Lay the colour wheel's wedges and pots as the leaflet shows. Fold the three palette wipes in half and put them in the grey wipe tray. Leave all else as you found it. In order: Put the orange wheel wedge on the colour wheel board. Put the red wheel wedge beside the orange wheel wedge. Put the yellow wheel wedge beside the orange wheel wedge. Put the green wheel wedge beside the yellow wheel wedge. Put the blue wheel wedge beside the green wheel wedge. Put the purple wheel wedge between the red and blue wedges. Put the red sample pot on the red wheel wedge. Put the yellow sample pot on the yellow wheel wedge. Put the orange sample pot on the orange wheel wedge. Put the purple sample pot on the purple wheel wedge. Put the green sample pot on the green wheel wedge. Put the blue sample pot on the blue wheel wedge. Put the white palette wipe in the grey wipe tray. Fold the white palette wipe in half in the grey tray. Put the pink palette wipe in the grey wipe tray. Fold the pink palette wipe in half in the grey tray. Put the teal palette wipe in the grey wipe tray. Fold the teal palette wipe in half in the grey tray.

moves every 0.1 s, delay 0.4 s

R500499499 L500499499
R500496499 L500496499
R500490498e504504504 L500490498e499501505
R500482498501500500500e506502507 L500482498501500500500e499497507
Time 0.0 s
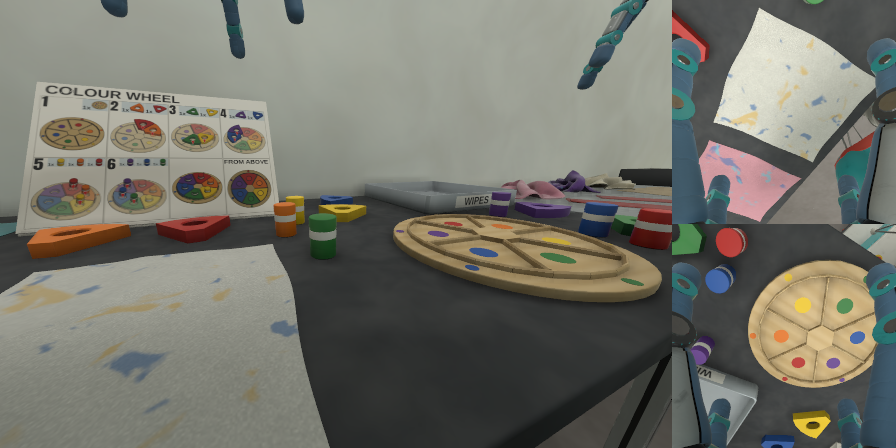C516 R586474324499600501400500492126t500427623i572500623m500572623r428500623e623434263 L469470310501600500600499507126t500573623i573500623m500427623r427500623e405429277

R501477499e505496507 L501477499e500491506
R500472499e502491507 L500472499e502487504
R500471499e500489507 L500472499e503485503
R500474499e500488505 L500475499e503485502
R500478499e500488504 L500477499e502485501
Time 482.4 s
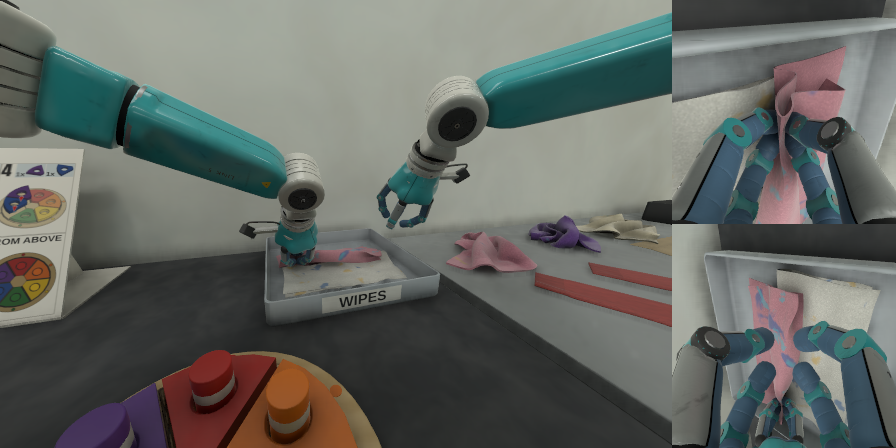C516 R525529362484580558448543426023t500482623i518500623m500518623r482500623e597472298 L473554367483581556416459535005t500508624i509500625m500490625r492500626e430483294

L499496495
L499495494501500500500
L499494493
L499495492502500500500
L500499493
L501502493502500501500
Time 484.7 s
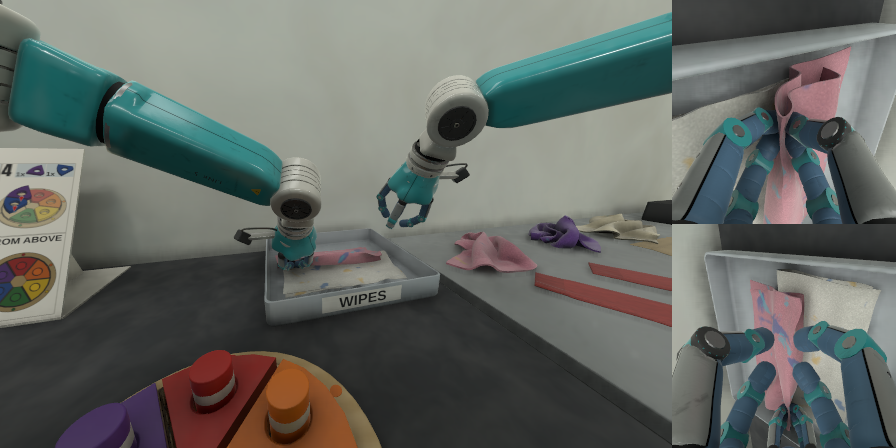C516 R525529362484580558448543426023t500482623i518500623m500518623r482500623e597472298 L473554363483578561417456533005t500508624i509500625m500490625r492500626e427482294

L499498506500500501500
L499498506
L499498504
L499499502
L499499501
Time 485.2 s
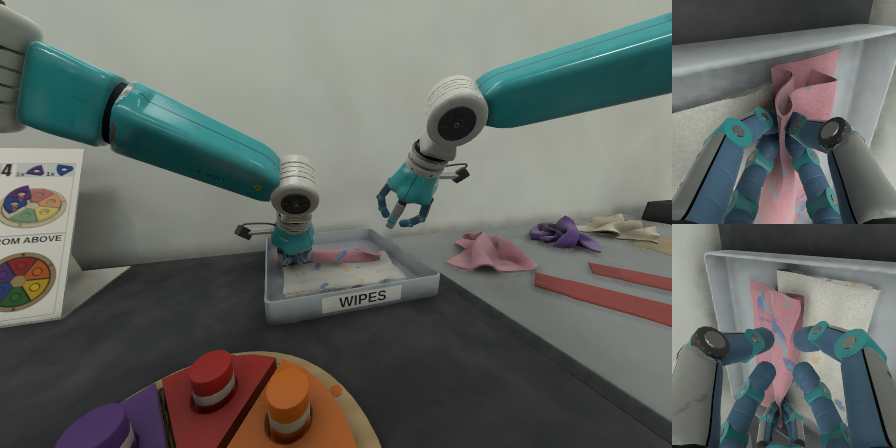C516 R525529362484580558448543426023t500482623i518500623m500518623r482500623e597472298 L472553367482578560417456533005t500508624i509500625m500490625r492500626e429483294

hold
L500498499
hold
hold
hold
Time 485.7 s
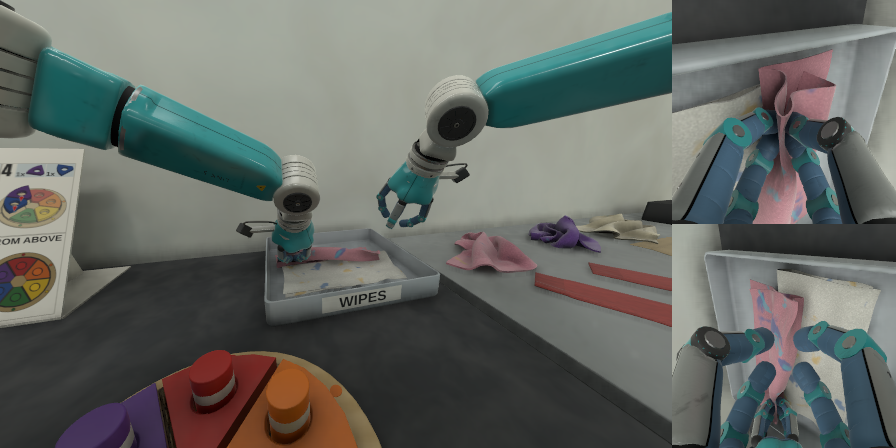C516 R525529362484580558448543426023t500482623i518500623m500518623r482500623e597472298 L471553369482578560417455533005t500508624i509500625m500490625r492500626e429483294

L501498500t500482488i475500482m500526482r527500480
L502498500t500493494i488500491m500513491r512500490
Lt500507498i504500497m500496497r495500496
L502499500t500511500i510500499m500490499r489500498
L503499500t500513500i511500499m500489500r487500499
L503499499t500509500
Lt500503500i504500500m500496500r495500500
Lm500499500r499500500
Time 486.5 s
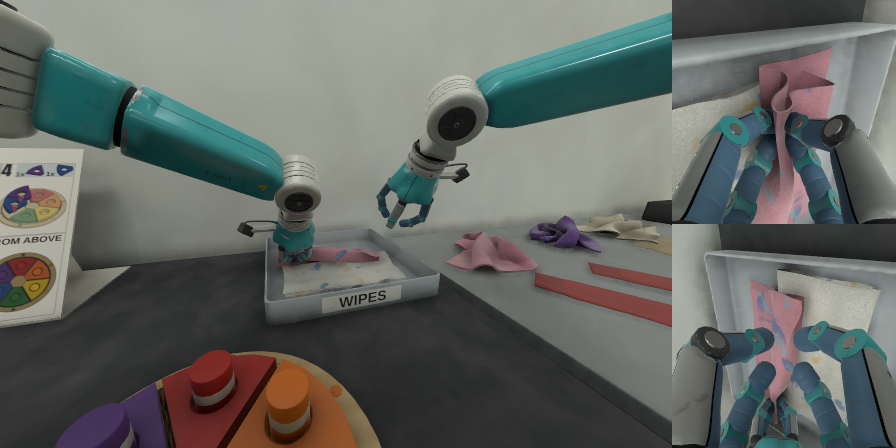C516 R525529362484580558448543426023t500482623i518500623m500518623r482500623e597472298 L472553369482578560417455533006t500509623i510500624m500490623r491500624e430483294

Lt500499500
Lt500499500
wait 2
L501496498
L501493496
L502490494
L502488492
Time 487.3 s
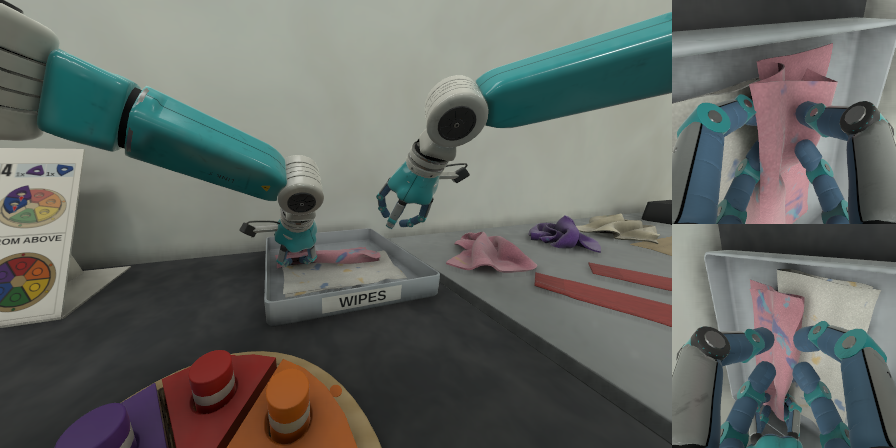C516 R525529362484580558448543426023t500482623i518500623m500518623r482500623e597472298 L472553370482578560417455533027t500520623i520500623m500480623r480500623e431484294

L502486490
L502486490
L502486490
L502485490
L503486490
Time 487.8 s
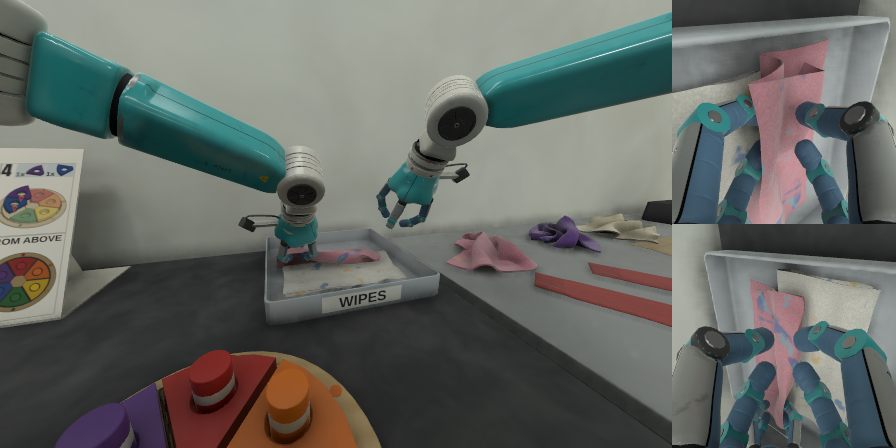C516 R525529362484580558448543426023t500482623i518500623m500518623r482500623e597472298 L473548367482578561417455533027t500520623i520500623m500480623r480500623e429480294

L503487491
L502489493
L501492495
hold
hold
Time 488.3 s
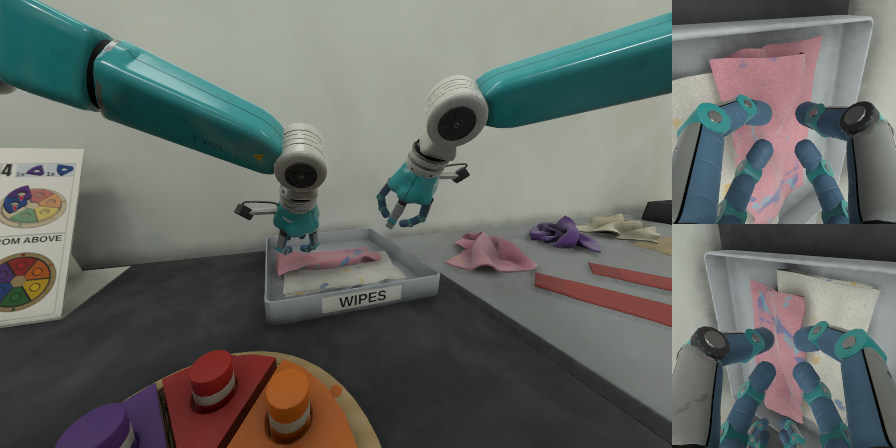C516 R525529362484580558448543426023t500482623i518500623m500518623r482500623e597472298 L475542362482578561417455533027t500520623i520500623m500480623r480500623e426475294

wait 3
L500496496499500500500
Rt500495500i505500500m500505500r494500500 L500492494498500499500e499492500
R498498499t500487500i513500500m500513500r487500500 L499487491497500499500
R496499499499500500500 L498483488496500499500
R494499499498500500500 L498480484495500498500
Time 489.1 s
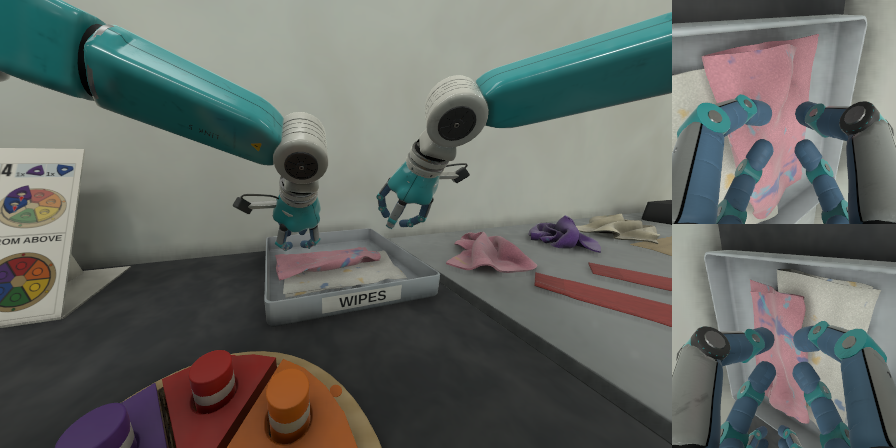C516 R525529362484580558448543426023t500482623i518500623m500518623r482500623e597472298 L475540361482578560417455533027t500520623i520500623m500480623r480500623e426473294

R492499500498500500500 L498476481494499498500
R489499500497500499500 L497475478493499498500
R487499499496499499500e485497506 L495477476492500498500
R485499499496499499500e484496506 L493478475492502498500
R485499499496500499500 L491480474491502498500
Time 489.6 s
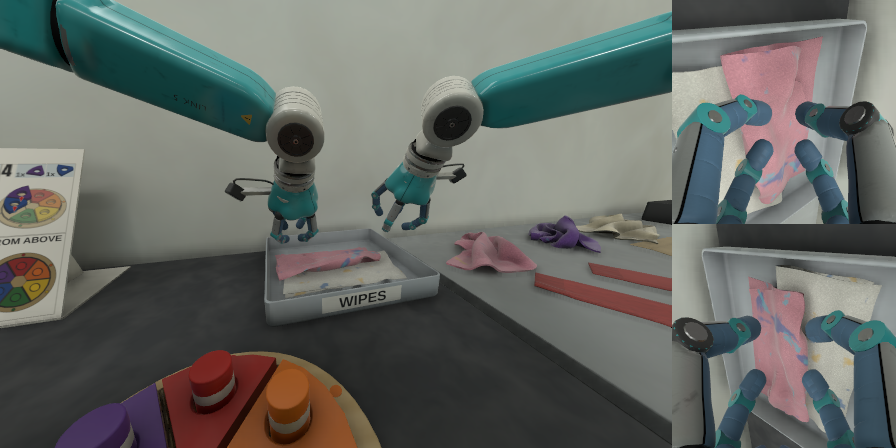C516 R524529362484581557448542426046t500470623i529500623m500529623r471500623e596472299 L475534356484582556416459536027t500520623i520500623m500480623r480500623e422468293

R486500499496500499500 L490483472490503498500
R485500499496500499500 L489485472490503498500
R485500500495500499500 L488486472490503498500
R485499500495500499500 L487487472490502498500
R486499500496500499500 L488487472491503498500
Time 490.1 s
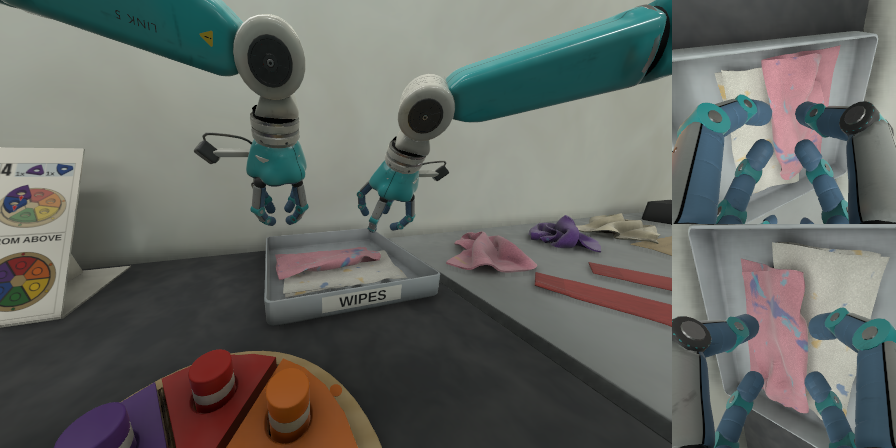C516 R517529362485585551449538422049t500469623i531500623m500531623r469500623e588471301 L472522343488589543415468542027t500520623i520500623m500480623r480500623e414459290

R486499499497500499500 L489487474491503498500
R488499499497500499500 L491489478492502498500
R491499499497500500500 L492491482494501499500
R494499499498500500500 L494493486495501499500
R496499499 L496495490
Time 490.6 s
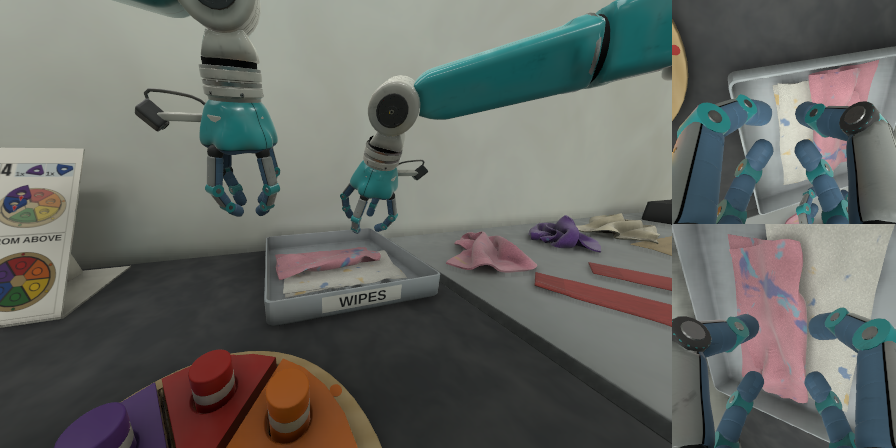C516 R509530362487589543450532419049t500469623i531500623m500531623r469500623e578472303 L466515328494596528416480551027t500520623i520500623m500480623r480500623e402455286

L498497495498501500500
hold
hold
hold
hold
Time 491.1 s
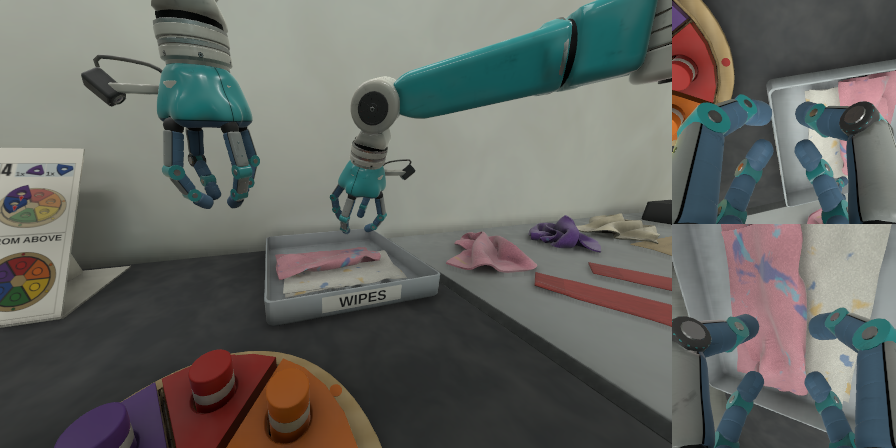C516 R504530362488591540450529418049t500469623i531500623m500531623r469500623e573472304 L462512319497598518417488555027t500520623i520500623m500480623r480500623e397454283

hold
R501499499 B500500502
R502499499 L499498498 B500500504
R502498499499501500500 L498498498500499500500 B500500506
R502498499 L497498497 B500500507
R503498498 L497499497501499500500 B500500509
R505498498501501500500 L497499498 B500501510
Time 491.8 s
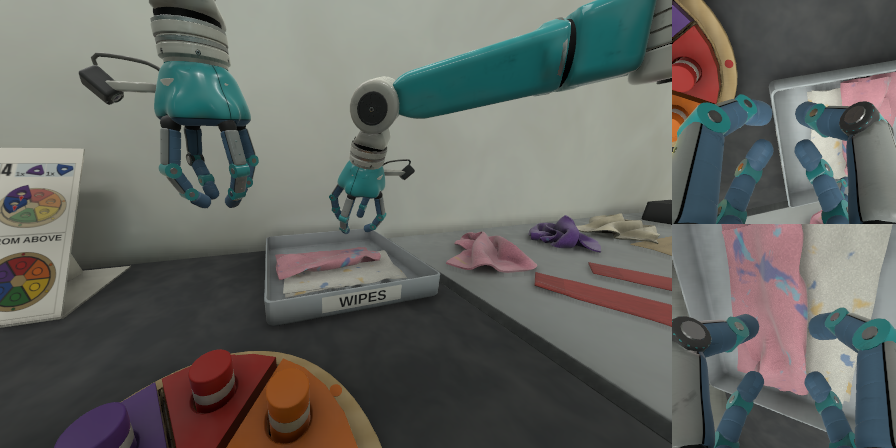C516 R504530362488591540450529418049t500469623i531500623m500531623r469500623e573472304 L462511319497599517418488556027t500520623i520500623m500480623r480500623e397454283

R506498499 L497499498500499500500e498497498 B500501511
R508499499500502500500 L497498498 B500501512
R510499498 L497498498 B500502513
R511499498500502500500 L497499499 B500503513
R512498498500503500500 L498499499 B500503514
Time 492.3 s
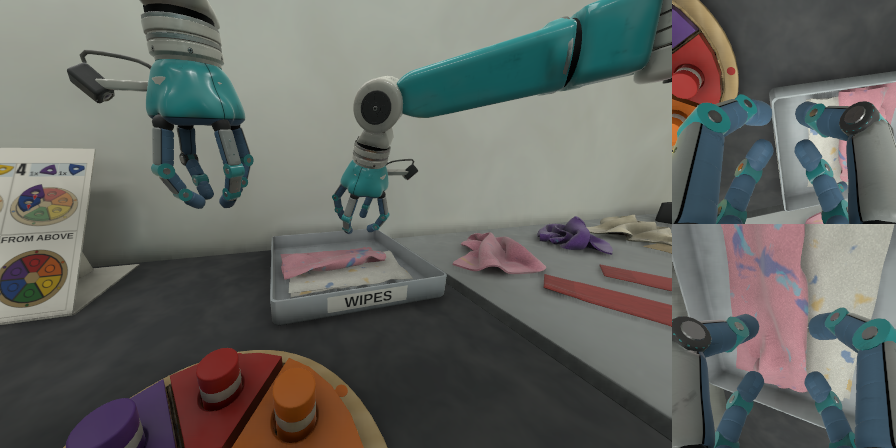C516 R506530362488591539449529419049t500469623i531500623m500531623r469500623e574472304 L461511318497598517417488554027t500520623i520500623m500480623r480500623e395453282

R513498497500503499500 L498499498 B500504515
R514498497500503499500 L497499498500499500500 B500504517
R514499497500503500500 L496499498 B500505517
R515499497500503500500 L496499498 B500506518
R516498496500503500500 L497498498 B500507519
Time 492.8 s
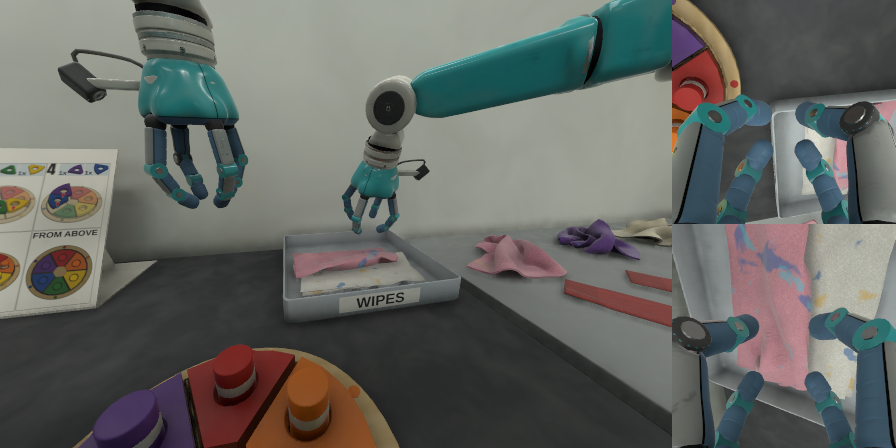C516 R511530362490591540446528421049t500469623i531500623m500531623r469500623e579472303 L459511318497598517417488554027t500520623i520500623m500480623r480500623e394453281

R517498496500504500500 L497498499 B499508520
R518498495500504500500e514495496 L497498499500499500500e500501500 B499508520
R519498495500504500500 L497499498e498500499 B499509522
R518498495500504500500 L496499498 B499510523
R519499494500504500500 L496499498 B499511523
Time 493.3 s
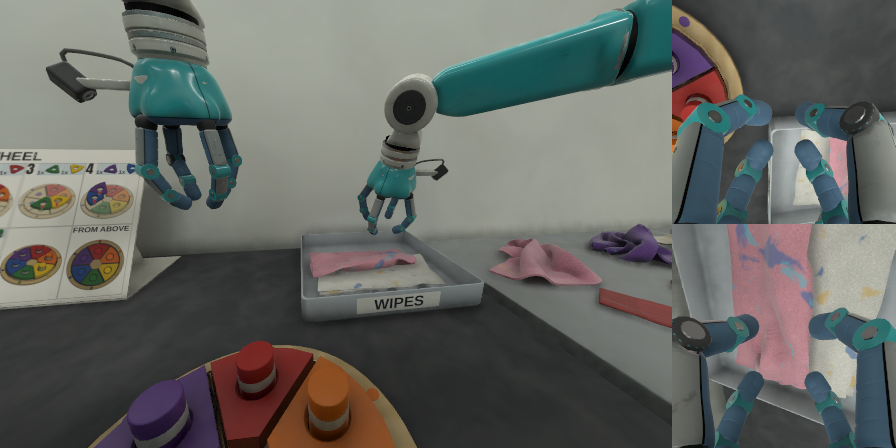C516 R519530360492591540442529424049t500469623i531500623m500531623r469500623e585471302 L457511317496599517416488553027t500520623i520500623m500480623r480500623e392453280

R520499493500504500500 L497498498 B500512524
R522499493500504500500 L497498499 B500513524
R522499493500505500500 L497499499 B499514523
R523498491500505500500 L498499499 B499515524
R522497490500505500500 L497498497 B500516527
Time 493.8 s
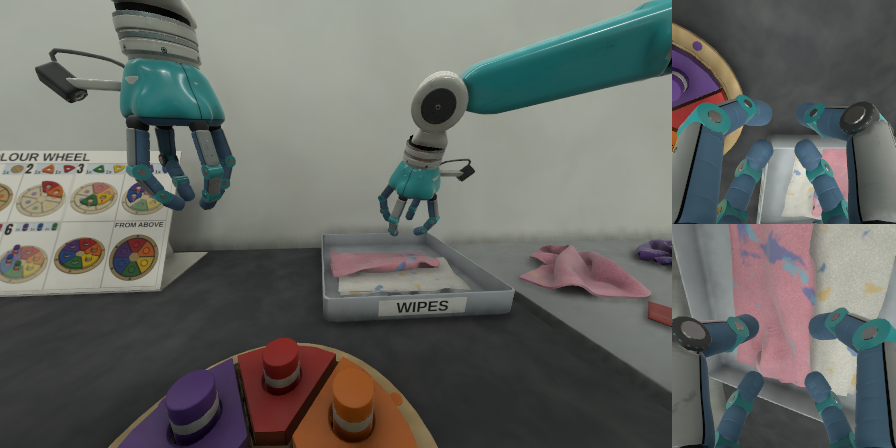C516 R529530358495591541436529428049t500469623i531500623m500531623r469500623e593470299 L455512317496599517416488552027t500520623i520500623m500480623r480500623e391453279

R520498492500504500500 L495498498500499500500 B500517526
R521500492500505500500 B500518524
R523499489500505500500 L499498499 B501519526
R522497488500505500500 L498498498 B501520527
R521498489500505500500 L497499499 B501522524
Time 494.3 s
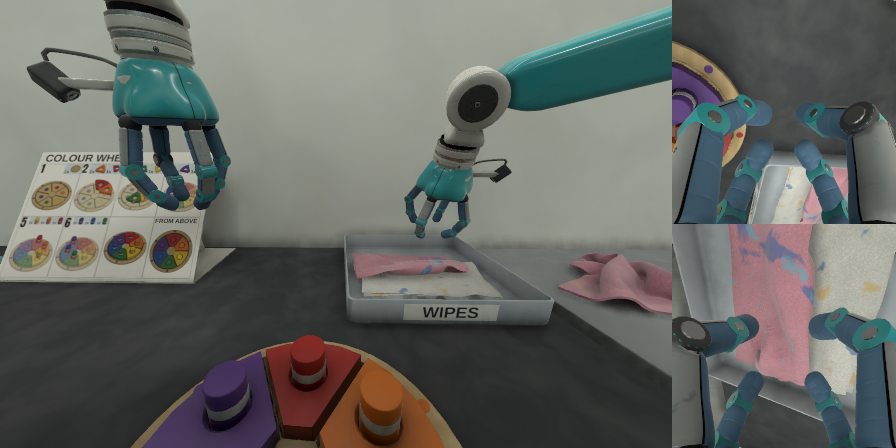C516 R542530354499591541430529435049t500469623i531500623m500531623r469500623e604468295 L453512317496598517416488552027t500520623i520500623m500480623r480500623e389453278

R523499488500505500500 L499499499 B502522526
R521498487500505500500 L497498498 B502523526
R521499488500505500500e514494487 B502525523
R522499487500505500500 L499499499 B503525527
R518497487500504500500 L498498498 B504526527
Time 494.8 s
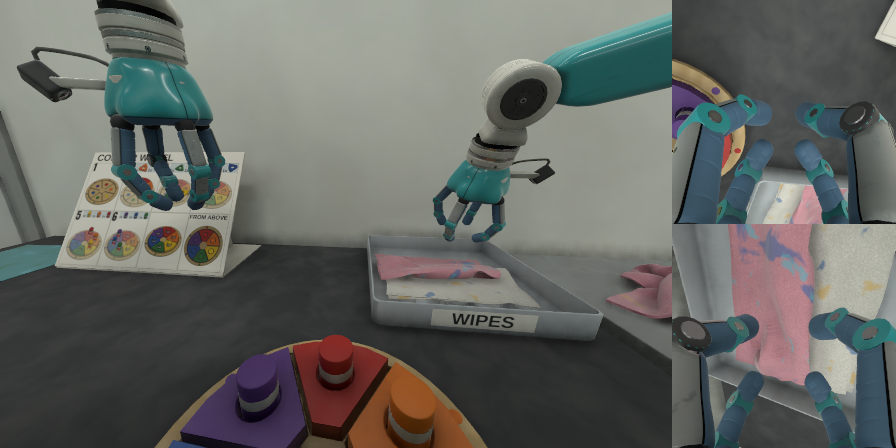C516 R553530350502591541424528441049t500469623i531500623m500531623r469500623e612467289 L452512316496599517415488552027t500520623i520500623m500480623r480500623e388453278

R518499488500505499500 L497499500 B504527523
R522500487500505499500 L500499500 B505528522
R522498485500505500500 B505529522
R519498485500505500500 L500498500500501500500 B505530516
R521499484500505500500 L502499501500502500500 B504531516
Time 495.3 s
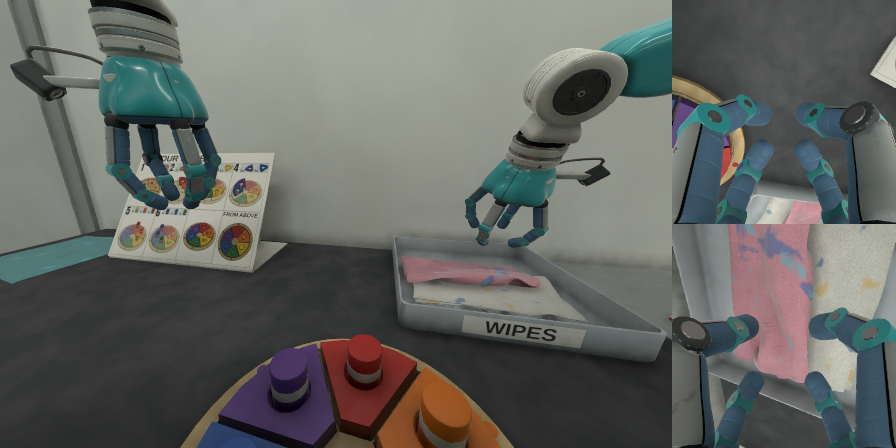C516 R565530343506591541419529448049t500469623i531500623m500531623r469500623e621465282 L451511316496599517415488552027t500520623i520500623m500480623r480500623e387453276

R518498484500504500500 L501498499 B504531519
R514498487500504500500 L498498498 B504532521
R511499490500503500500 L496499499500499500500 B504533520
R513499489499504500500 B504534516
R515498486500504500500 L501499499 B504534516
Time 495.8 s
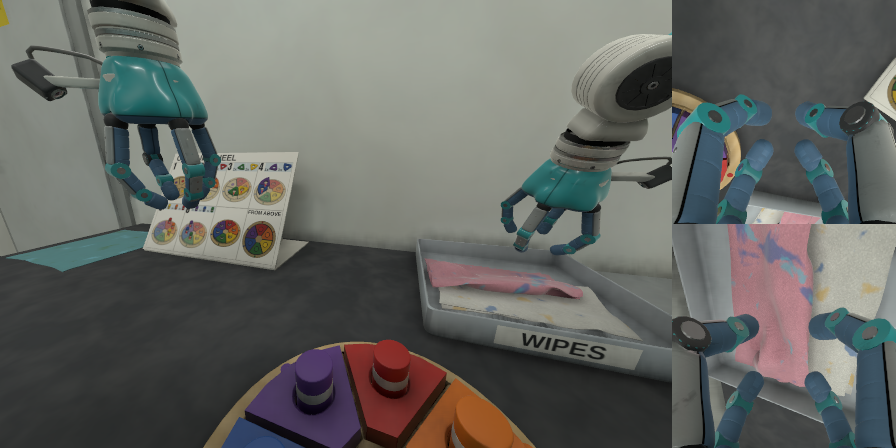C516 R577530335511591540415529456049t500469623i531500623m500531623r469500623e628463273 L451511317496599517416488553027t500520623i520500623m500480623r480500623e387453276

R513498486500503500500 L501498498501501500500 B504535515
R512499488500503500500 L501498500 B503536513
R512499489500503500500 L501498501500501500500 B503536512
R510498489500503500500 L500498499 B503536515
R506498492500502500500 L498499499 B503537513
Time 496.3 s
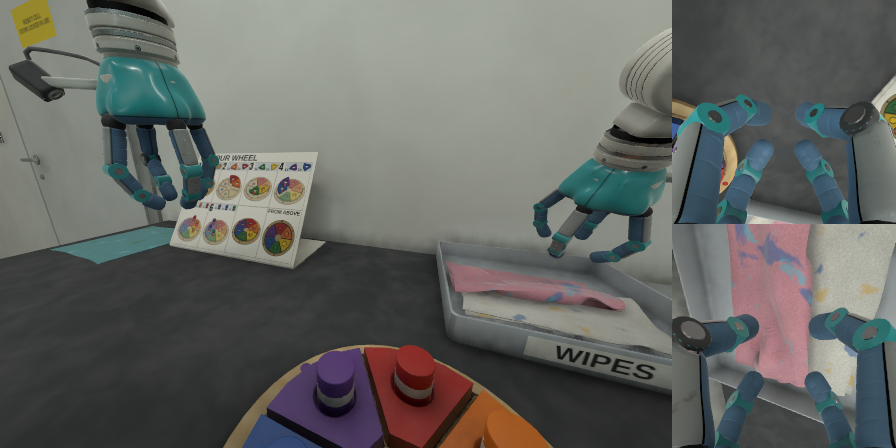C516 R583530330513591539412529462049t500469623i531500623m500531623r469500623e632462266 L450511317496599516416488553027t500520623i520500623m500480623r480500623e387453277

R507499492500502500500 L500500500 B503538510
R509498491500502500500 B503538509
R507498492500502500500 L502498499 B503538507
R506499493500502500500 L502498500500501500500 B503539505
R505499493500502500500 B503539505
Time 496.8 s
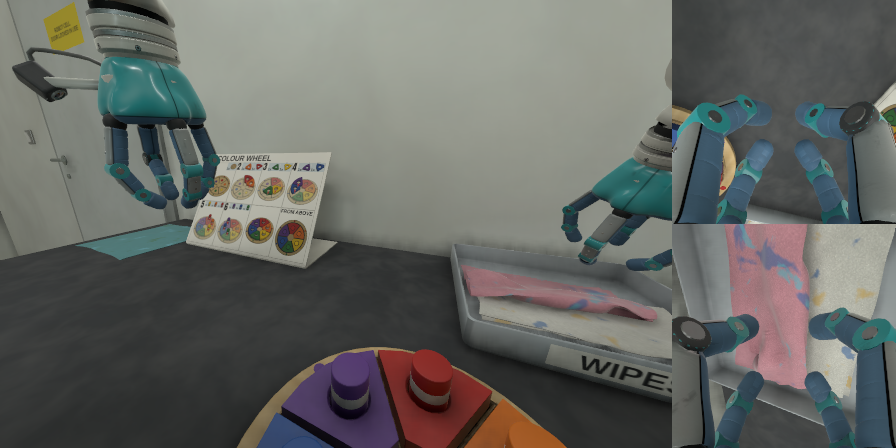C516 R589530324515591538410529466049t500469623i531500623m500531623r469500623e636461260 L450511317497599517417488554027t500520623i520500623m500480623r480500623e387453276

R504499494 L501498500500501500500
R503498495500501500500 L502499500 B502540501
R503498497500501500500 L502499500
R502499498 L501499500
hold
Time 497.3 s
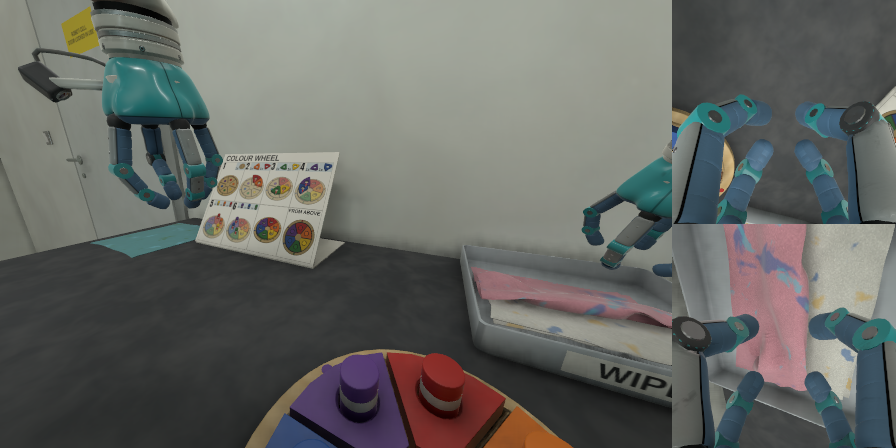C516 R593530321516591537409529470049t500469623i531500623m500531623r469500623e637460256 L451511317497599517417488554027t500520623i520500623m500480623r480500623e387453277

hold
hold
R499499502499500500500 B500500500
R497500505498500501500
R493501509497500502500
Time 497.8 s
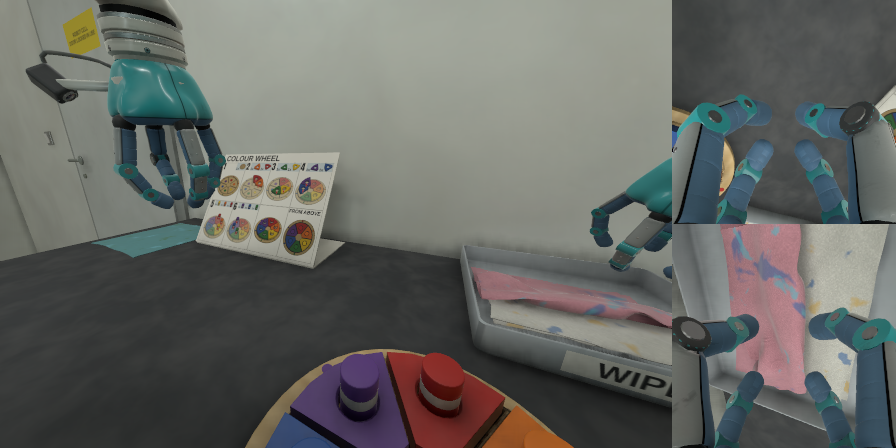C516 R594530320517591537409529471049t500469623i531500623m500531623r469500623e638460255 L452511318497599517417488555027t500520623i520500623m500480623r480500623e388453278

R495502511495501502500 L503499500500501500500
R494504516493501503500 L504499502
R491504520493501504500
R487504523492500504500 L499498497
R485504526491499504500 L498499498
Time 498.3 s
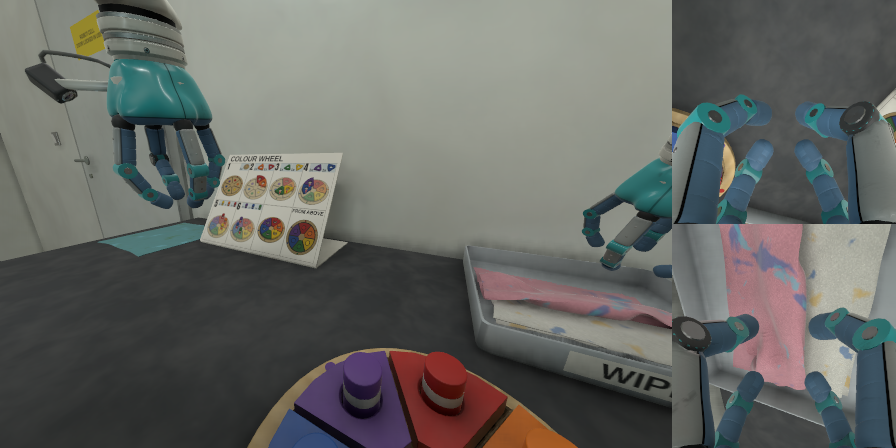C516 R592531322516593535408527470049t500469623i531500623m500531623r469500623e637461258 L452511318497599517417488555027t500520623i520500623m500480623r480500623e388453278

R485506527491499504500
R486507525491500504500 L499499499500499500500
R488509523492500504500 L499498498
R489512522492500504500
R491515520492500504500
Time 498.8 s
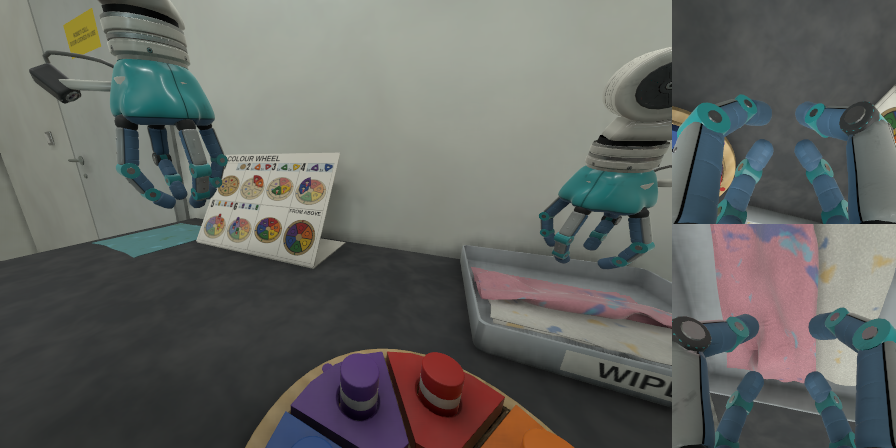C516 R586534333510597520407516467049t500469623i531500623m500531623r469500623e630465271 L452511318497599517418488555027t500520623i520500623m500480623r480500623e388453278

R492517517493500504500
R495515513494500503500
R497512510495500502500
R498509507497500502500
R498506504498500501500e492503506
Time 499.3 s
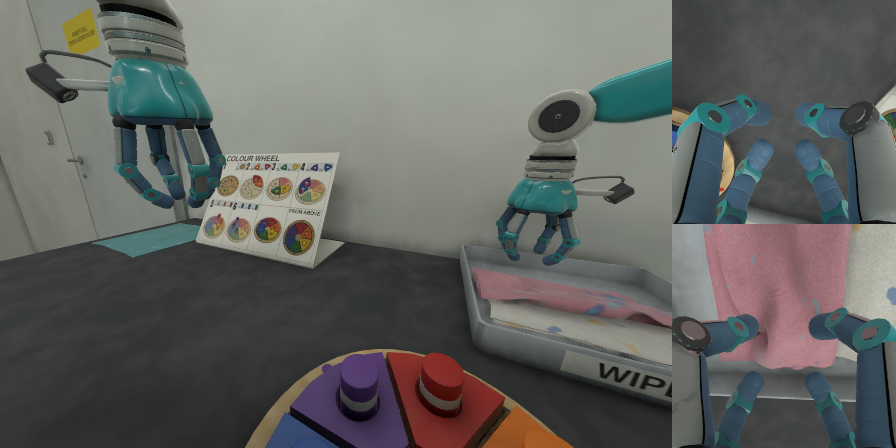C516 R579540346502600504406503465049t500469623i531500623m500531623r469500623e618472285 L452511318497599517417488555027t500520623i520500623m500480623r480500623e388453278

R499502502
hold
R501499499
hold
hold
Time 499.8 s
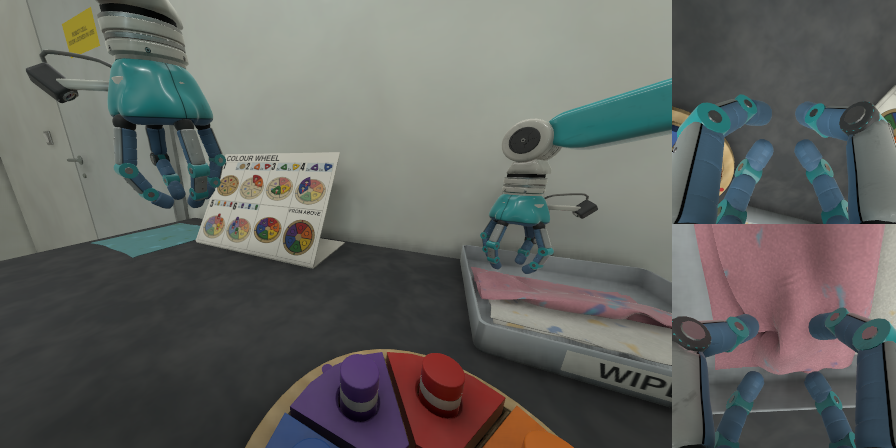C516 R577547351498600495406496465049t500469623i531500623m500531623r469500623e611477291 L452511318497599517417488555027t500520623i520500623m500480623r480500623e388453278

hold
R500500499
R500502500501500500500
R500503500
R500504500501500500500
R500504500501500499500
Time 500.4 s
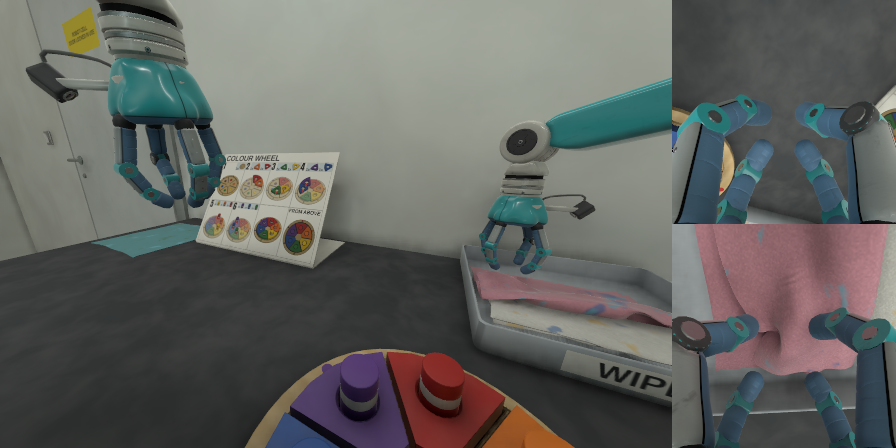C516 R577547351498600495406496465049t500469623i531500623m500531623r469500623e611477291 L452511318497599517417488555027t500520623i520500623m500480623r480500623e388453278

R500504499
R499504499501500500500
R499504500501500500500
R500504501501500500500
R500504500501500499500
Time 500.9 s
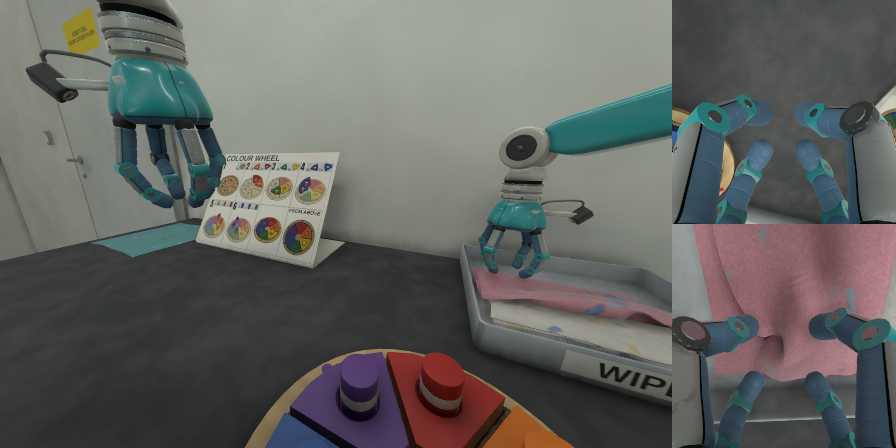C516 R577550352499600497406498465049t500469623i531500623m500531623r469500623e611478291 L452511318497599517417488555027t500520623i520500623m500480623r480500623e388453278

R500505500
R500504500501500500500
R500504500502500500500
R500504500
R500503499
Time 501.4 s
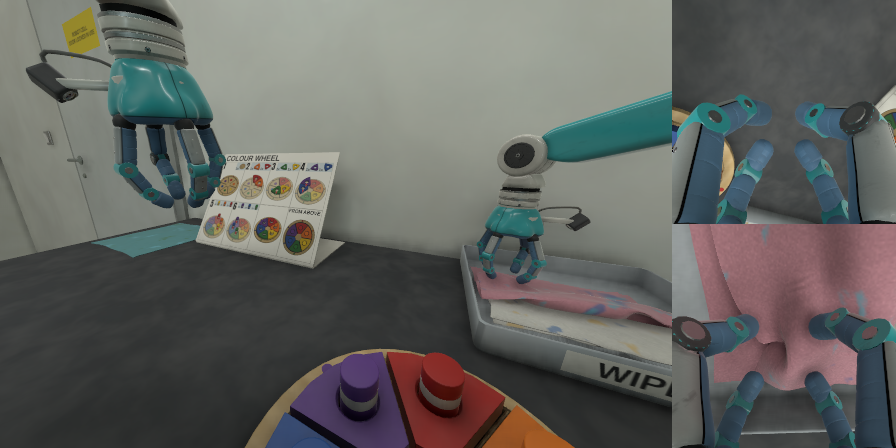C516 R577553352499600498406499466049t500469623i531500623m500531623r469500623e611480291 L452511318497599517417488555027t500520623i520500623m500480623r480500623e388453278

R500501499
hold
hold
hold
R500499500t500504500i496500500m500496500r504500500
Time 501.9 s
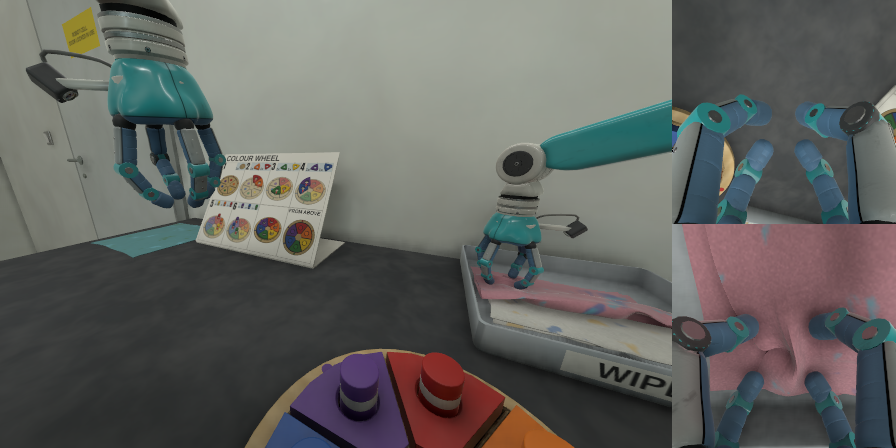C516 R577556353500600500406499465049t500469623i531500623m500531623r469500623e610481291 L452511318497599517417488555027t500520623i520500623m500480623r480500623e388453278

R499499500
Rt500504500i496500500m500496500r504500500
R499498500t500504500i496500500m500496500r504500500
R499498500t500504500i496500500m500496500r504500500
R498498500t500504500i496500500m500496500r504500500
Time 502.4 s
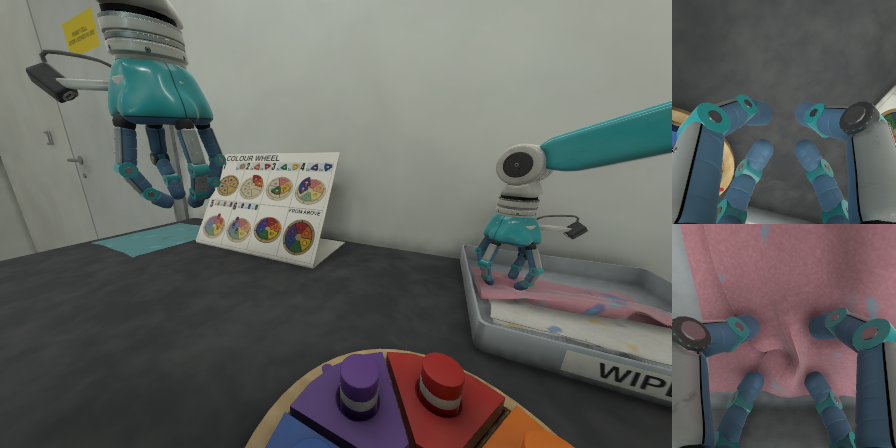C516 R577556353500600500406499465048t500469623i531500623m500531623r470500623e610481291 L452511318497599517417488555027t500520623i520500623m500480623r480500623e388453278

Rt500504500i496500500m500496500r504500500
R499498500t500504500i496500500m500496500r504500500
R499498500t500504500i496500500m500495500r504500500
Rt500504500i496500500m500495500r504500500
R499499500t500504500i495500500m500495500r504500500
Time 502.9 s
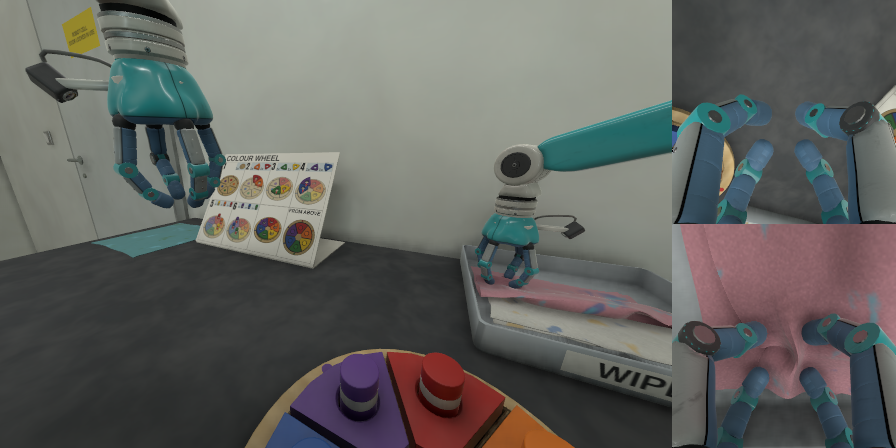C516 R576556353500600500406499465035t500476623i524500623m500524623r476500623e610481292 L452511318497599517417488555027t500520623i520500623m500480623r480500623e388453278

R499499500t500504500i495500500m500495500r504500500
R498499500t500504500i495500500m500495500r505500500
Rt500504500i495500500m500495500r505500500
R499498500t500504500i495500500m500495500r505500500
R499498500t500504500i495500500m500495500r505500500
